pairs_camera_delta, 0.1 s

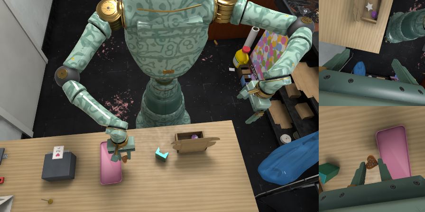R -157 230 968, 2 69 72, -99 10 -7, 31. L 355 10 895, -18 50 85, -10 -86 49, 110. Base. Camera 1046, 0 -49 -87

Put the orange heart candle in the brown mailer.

R: position x=+42 y=-32 z=+14 rotation rx=+0.0 ry=+0.2 rz=+0.4 grip=-4 | L: position x=+0 y=+0 z=+0
